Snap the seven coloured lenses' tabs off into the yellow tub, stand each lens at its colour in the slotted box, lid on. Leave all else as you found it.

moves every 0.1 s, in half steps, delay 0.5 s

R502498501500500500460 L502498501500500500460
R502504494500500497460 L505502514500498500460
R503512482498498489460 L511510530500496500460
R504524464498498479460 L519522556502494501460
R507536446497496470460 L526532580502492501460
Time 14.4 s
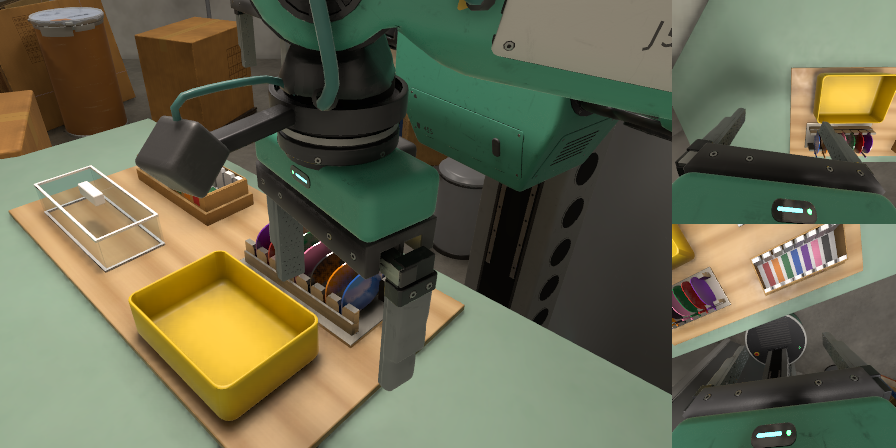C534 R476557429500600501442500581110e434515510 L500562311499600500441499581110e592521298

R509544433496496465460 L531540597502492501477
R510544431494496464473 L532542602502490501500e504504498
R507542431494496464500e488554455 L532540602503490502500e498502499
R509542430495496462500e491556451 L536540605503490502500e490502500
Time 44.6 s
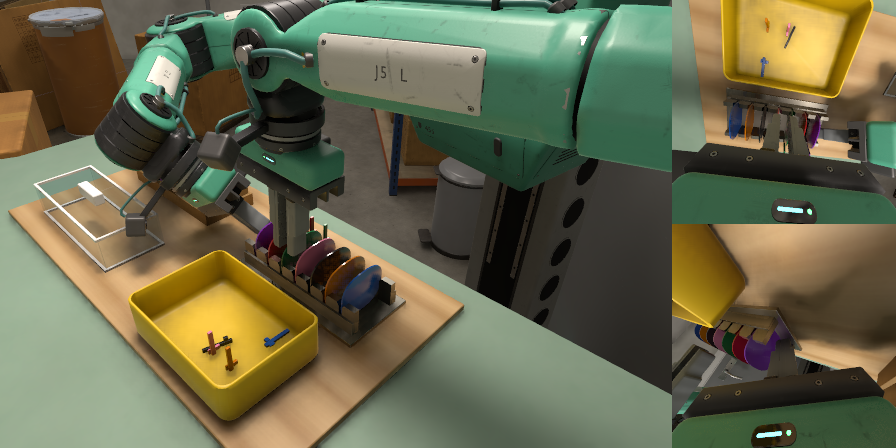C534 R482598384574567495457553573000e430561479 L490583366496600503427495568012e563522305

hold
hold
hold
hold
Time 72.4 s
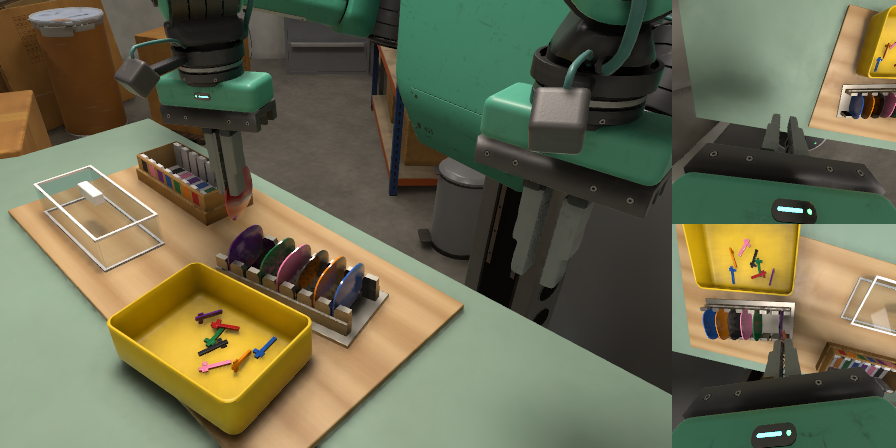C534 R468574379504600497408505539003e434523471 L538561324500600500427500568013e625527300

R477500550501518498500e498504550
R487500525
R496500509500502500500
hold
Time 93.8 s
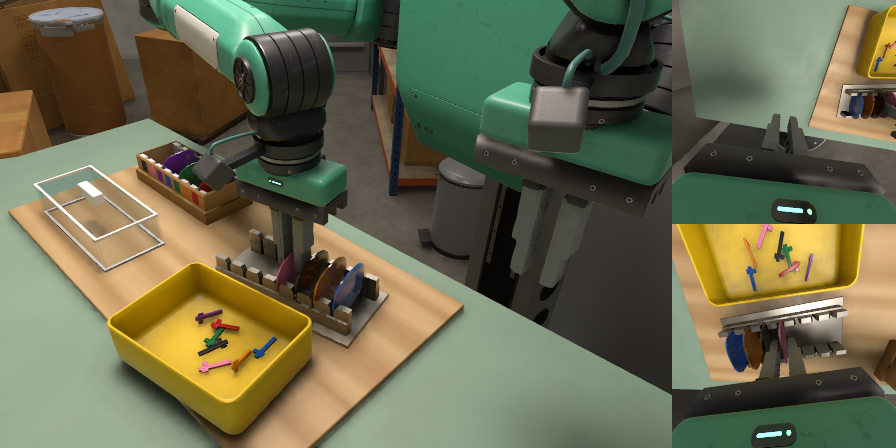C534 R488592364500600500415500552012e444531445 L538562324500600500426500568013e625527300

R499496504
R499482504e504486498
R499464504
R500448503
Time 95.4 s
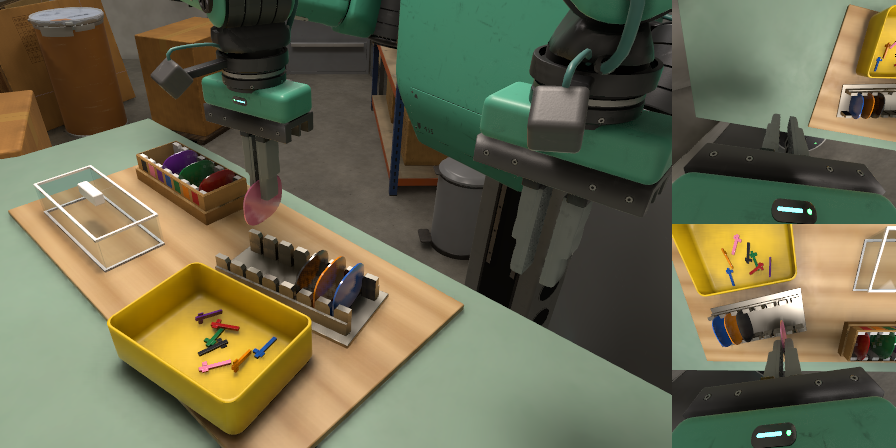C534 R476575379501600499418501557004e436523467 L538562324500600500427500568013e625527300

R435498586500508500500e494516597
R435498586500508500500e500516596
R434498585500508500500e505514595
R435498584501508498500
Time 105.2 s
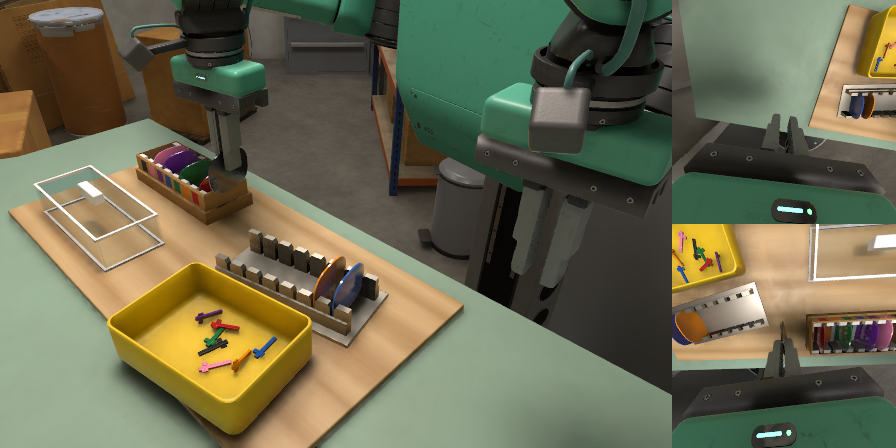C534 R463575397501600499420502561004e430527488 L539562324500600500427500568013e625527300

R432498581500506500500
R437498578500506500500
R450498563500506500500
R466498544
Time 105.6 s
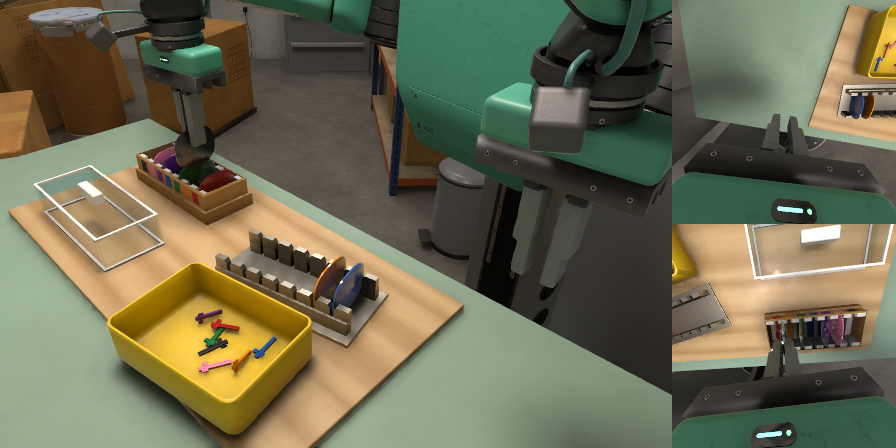C534 R448575414502600497424503564004e430529509 L539562324500600500426500568013e625527300

R483498520
R495498506
hold
hold
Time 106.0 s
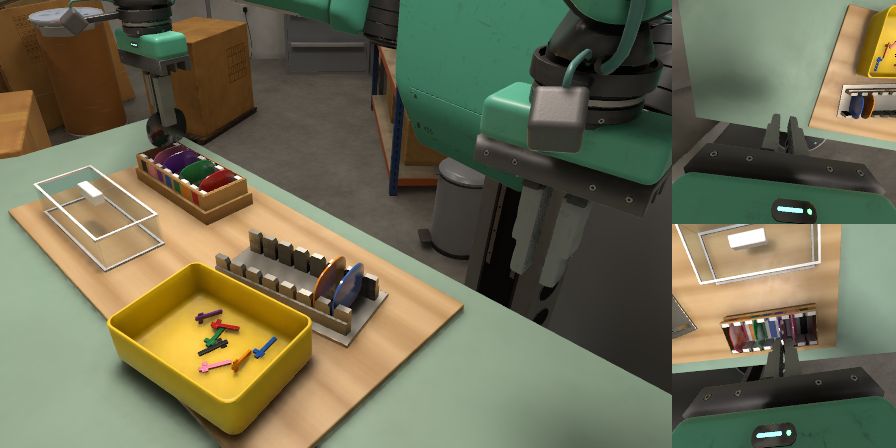C534 R434575431502600497426504568004e433533526 L538562324500600500427500568013e625527300

hold
R502516501e500500500
R503534502501502498500
R502546504
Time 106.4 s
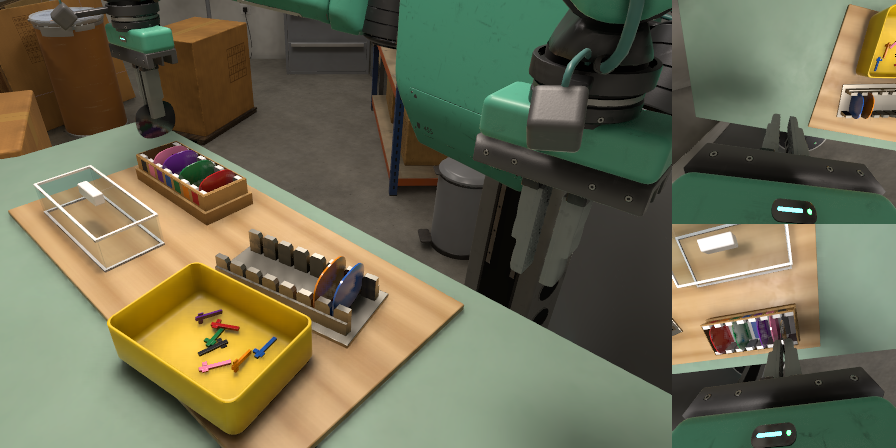C534 R431575435502600497427503568004e434533528 L538562324500600500426500568013e625527300

R500548503
R500544503
R502538501
R500534503
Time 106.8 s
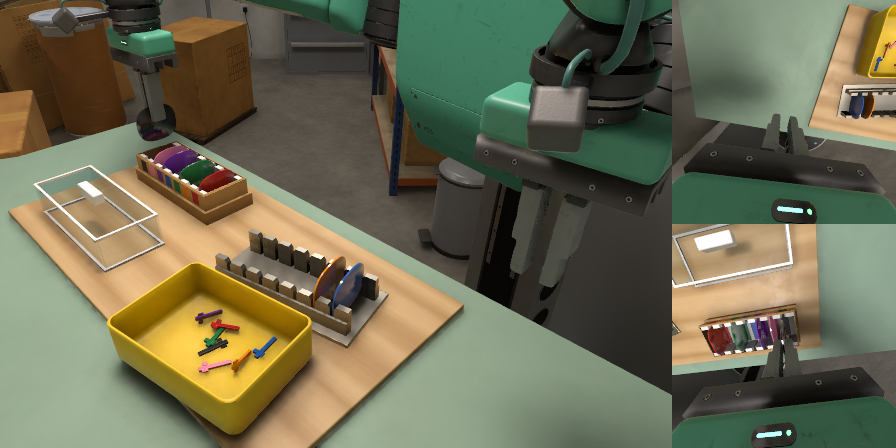C534 R431578435502600498427503569004e434534528 L538562324500600500427500568013e625528300

R500528503
R502518501
hold
hold
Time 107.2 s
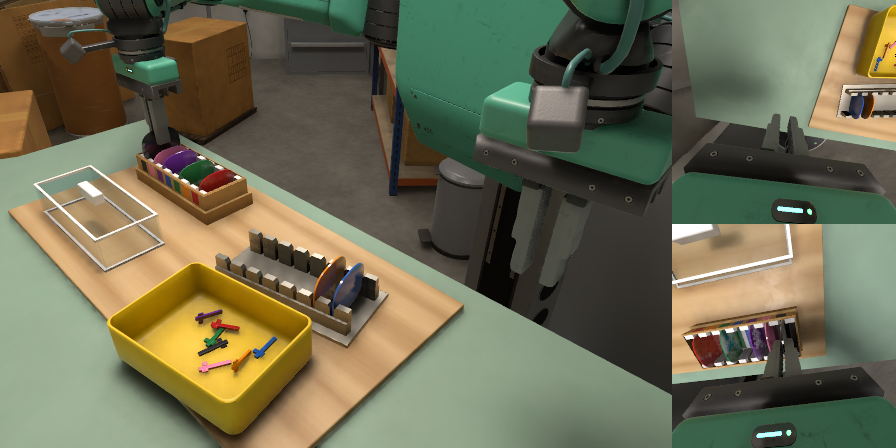C534 R431588435503600498428504569004e434538529 L538562324500600500427500568013e625527300

hold
R502500501498500499510
R502500501498500499508
hold
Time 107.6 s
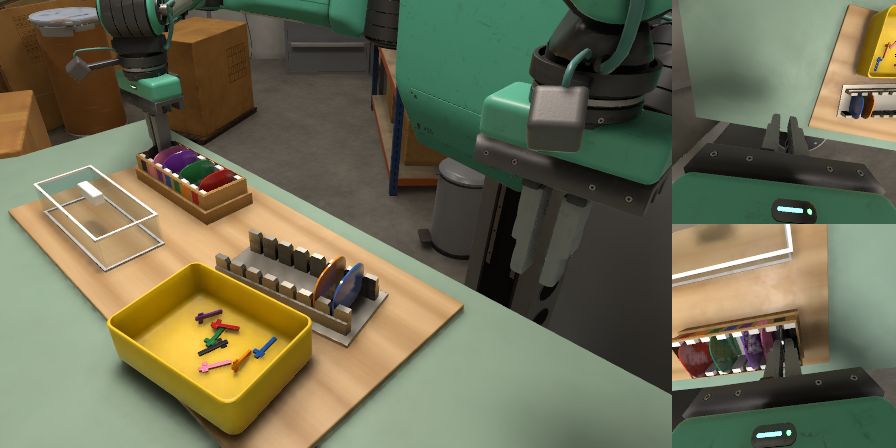C534 R431592435503600498428503569004e434539529 L538562324500600500427500568013e625527300

hold
R502488501
R502472501
R503458500
R504450498e500474493
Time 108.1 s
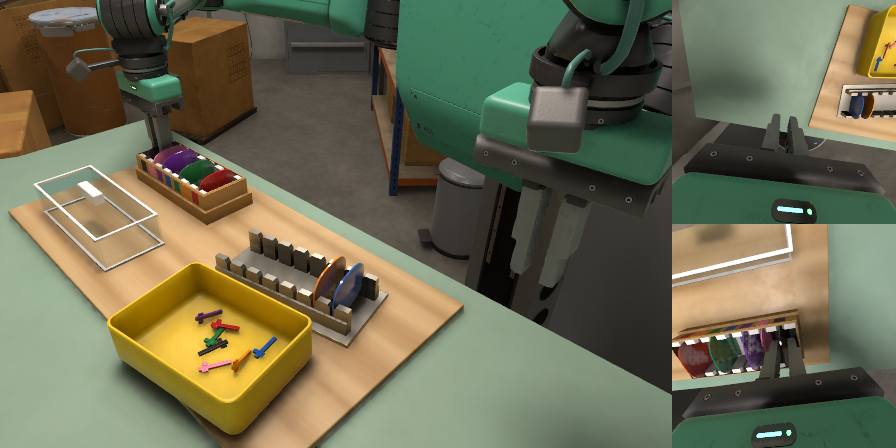C534 R431592435503600497428504569012e434540529 L538562324500600500426500568013e625528300

R513456489502498501500e496478482
R528470471e491480464
R546488449500496500500
R562496431500494500500
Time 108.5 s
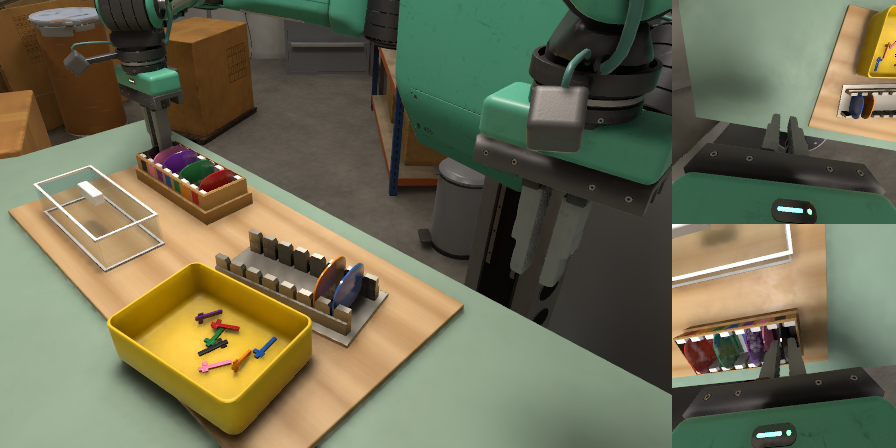C534 R431587435503600497428504569012e434538529 L538562324500600500427500568013e625527300

R572500421502492501500
R576502419500494503500
R576502419499494502500e491486403
R574502421500494500500e496486399
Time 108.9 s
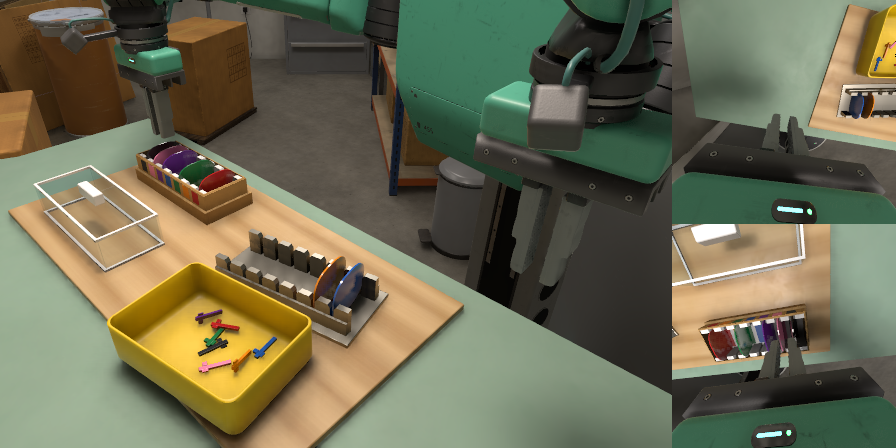C534 R436581429503600498427504568012e432534523 L538562324500600500426500568013e625528300

R572500421500494500500e502486398
R573502419500494500500
R573502419500494500500
R573502422500494500500
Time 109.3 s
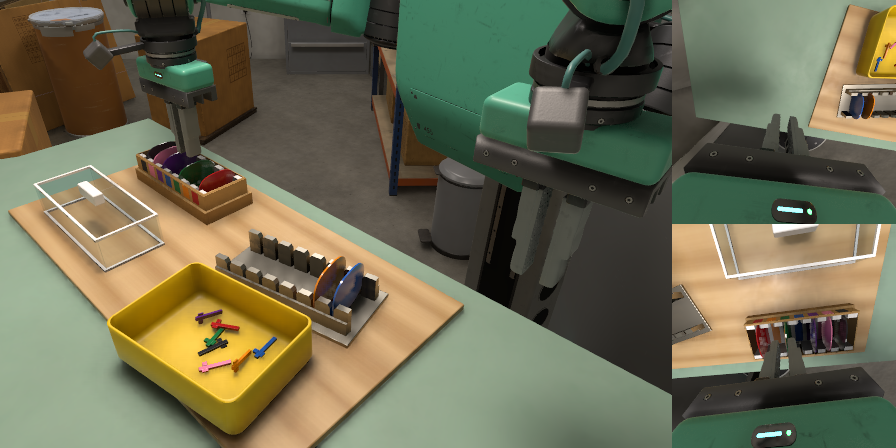C534 R451582412502600499423502564012e429531503 L538562324500600500427500568013e625527300

R572500421499494502500
R572500421499494502500
R572502421499492502500e536492402
R573502422500492500500
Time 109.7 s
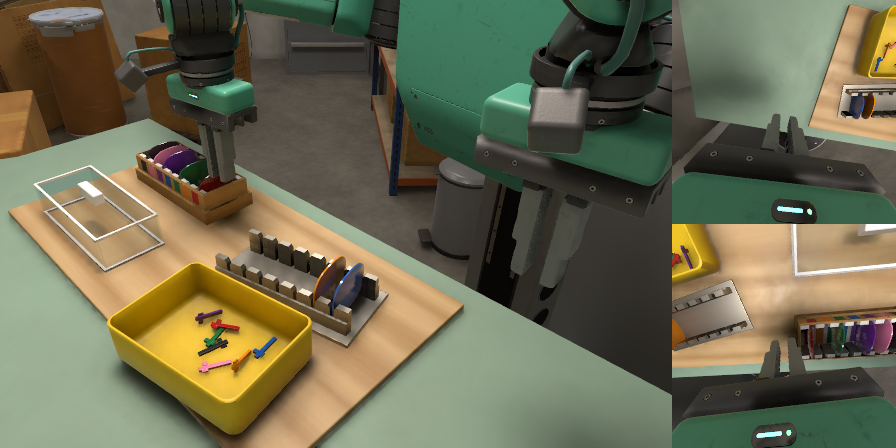C534 R466582394502600500421501561012e431529481 L538562324500600500426500568013e625527300

R572502424500494500500
R569502424500494500500
R560500434
R545500451497496500500
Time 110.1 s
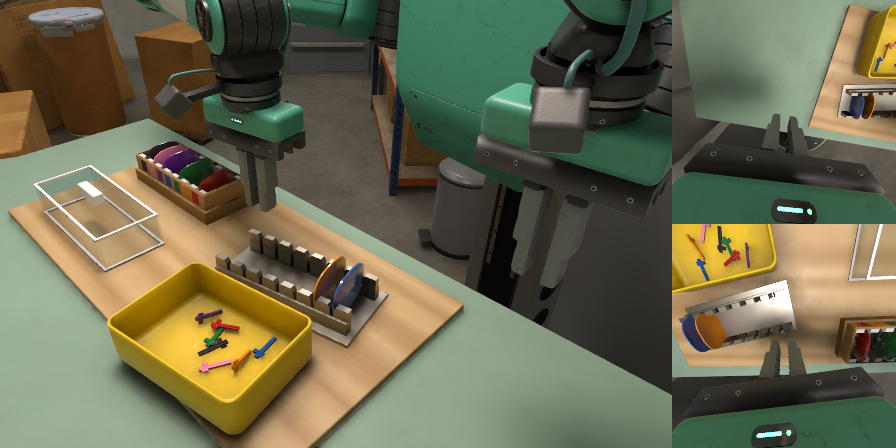C534 R481583377500600500418500557012e437528459 L539562324500600500426500568013e625527300

R527500473
R511498491
hold
hold
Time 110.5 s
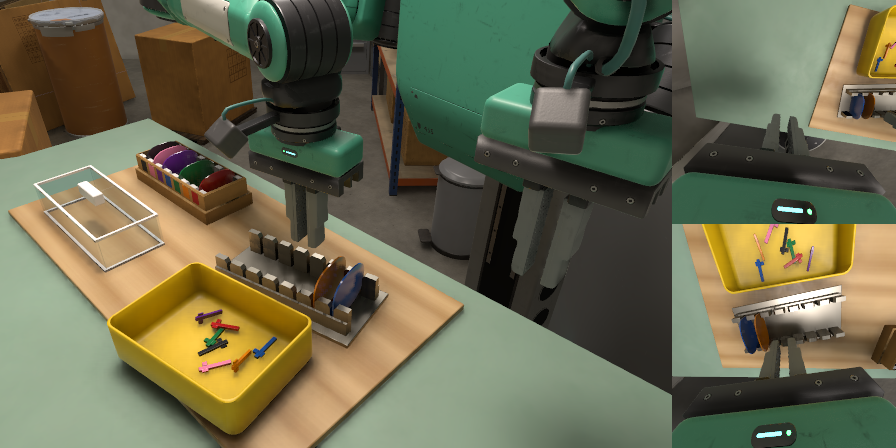C534 R495584361500600501416500554012e448528440 L539562324500600500426500568013e625527300

hold
hold
hold
hold
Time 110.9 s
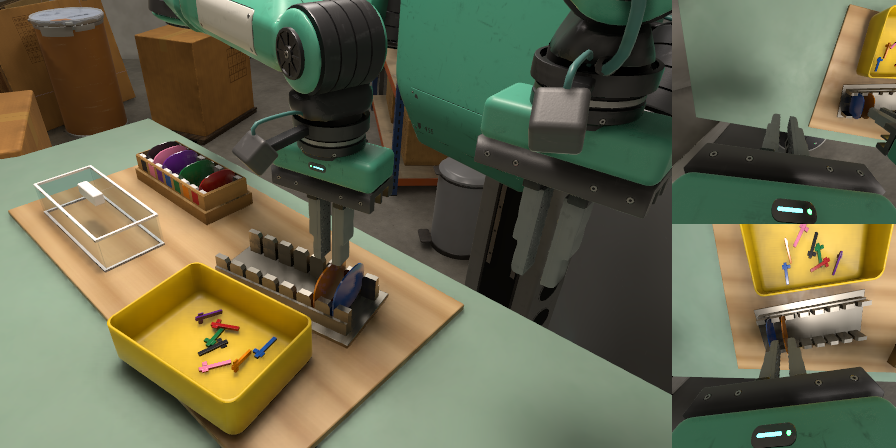C534 R499584357500600500415500553012e450528436 L538562324500600500427500568013e625527300

R499498504
hold
R499498504
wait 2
R500514503
R500530503
R500538503
R500532503
R500520503
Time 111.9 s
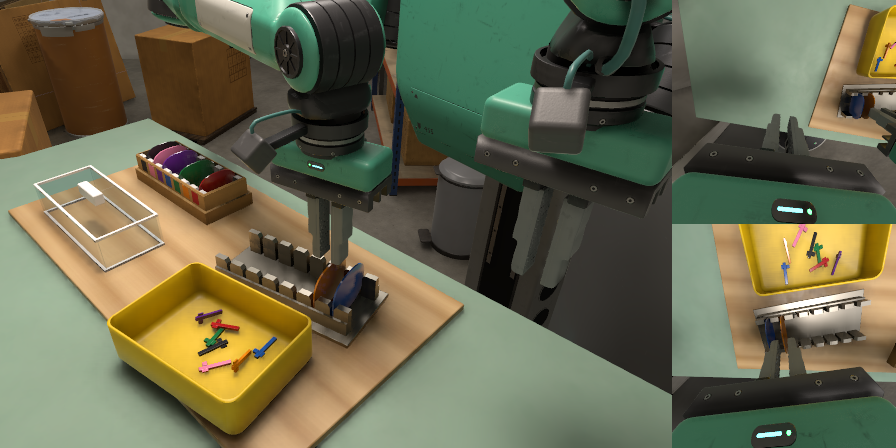C534 R499584357500600500415500553012e450528437 L539562324500600500426500568013e625527300

R500506503500498500500
hold
R500498503
hold
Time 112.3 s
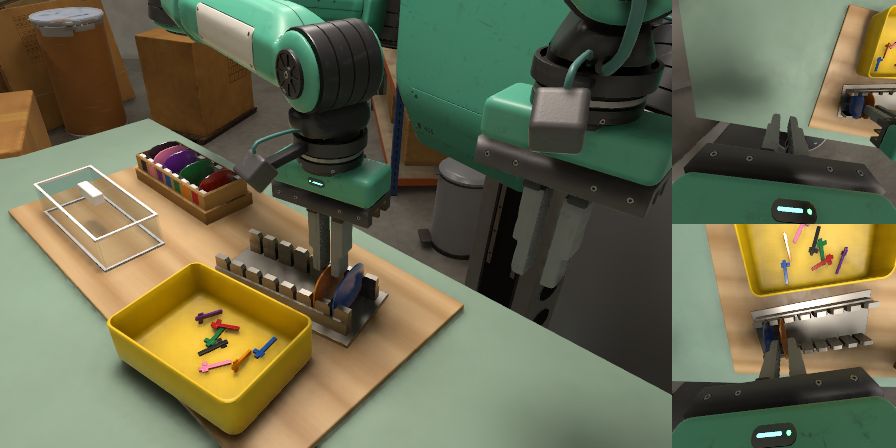C534 R499590357500600500415500553012e450531436 L538562324500600500426500568013e625527300

R500498503500500500488
hold
hold
hold
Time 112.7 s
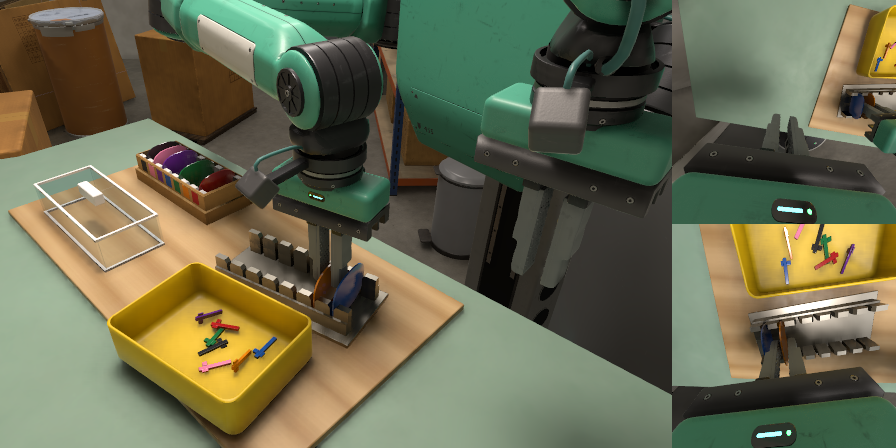C534 R499592357500600500414500552012e450532436 L539562324500600500427500568013e625527300

R500490503
R500474503
R500456503
R502446504
R496442509500502500500
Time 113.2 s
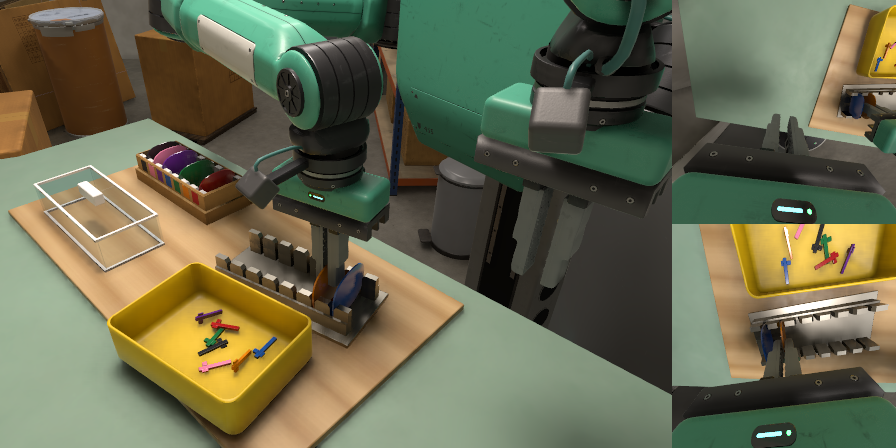C534 R499592357500600500414500552004e450532436 L539562324500600500426500568013e625527300

R488442516e497464518
R473452535500504500500e483472534
R456474557500506500500e464490558
R441492576498508499500e451502578
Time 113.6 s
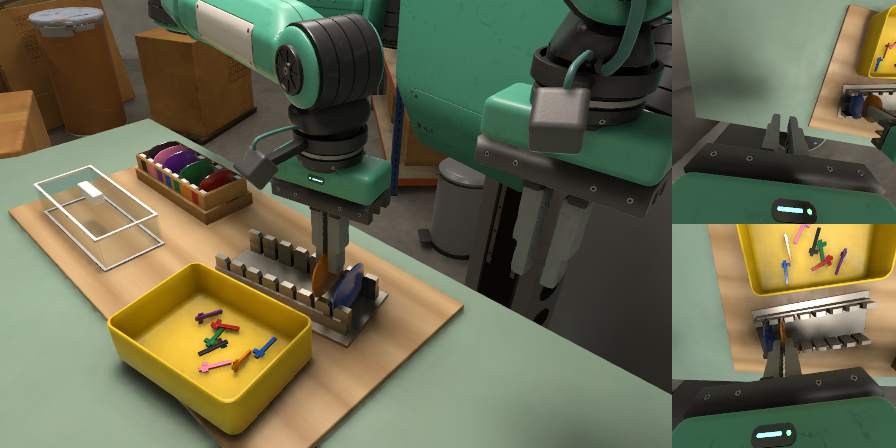C534 R499584357500600500414500552004e450528437 L539562324500600500426500568013e625527300

R435498584498508499500
R434498585500508500500
R434498585501508498500
R432498584501508498500
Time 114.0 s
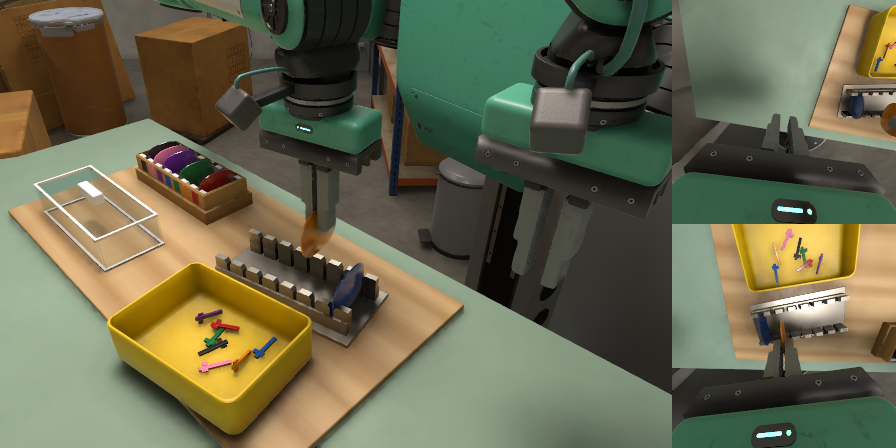C534 R493575364500600500416500554004e446523444 L539562324500600500427500568013e625527300

R432498584498510499500
R434500585498510499500e476508601
R434500585500508500500
R435498584501508498500
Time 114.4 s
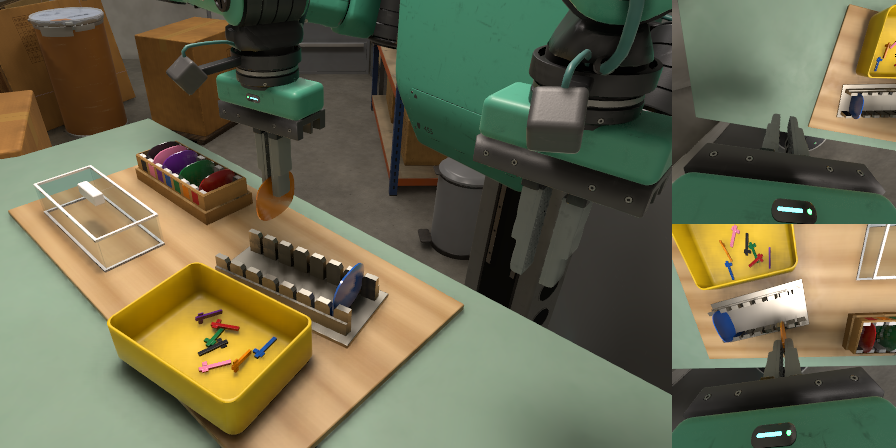C534 R480575381501600499419501559004e436524464 L538562324500600500427500568013e625527300

R434498581501508498500
R443498570500508500500
R459498554500506500500
R477498532e501502536
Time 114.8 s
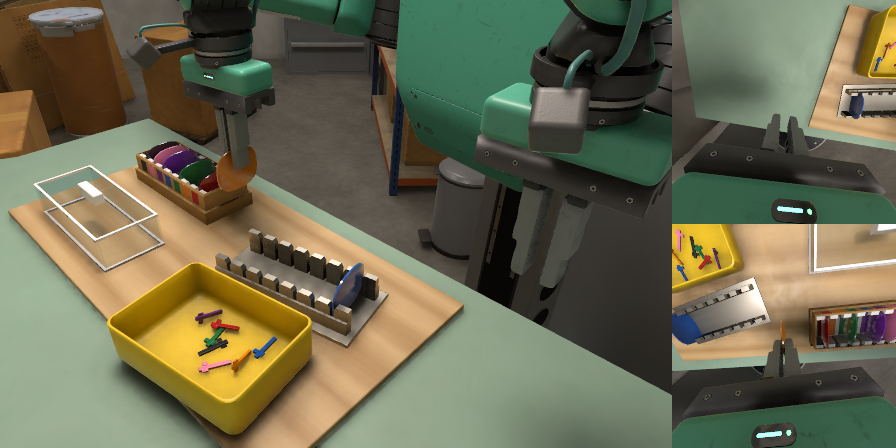C534 R465575398502600498424503564004e431526486 L538562324500600500427500568013e625527300

R491500513e501500513
Re500496503
R502498501
hold
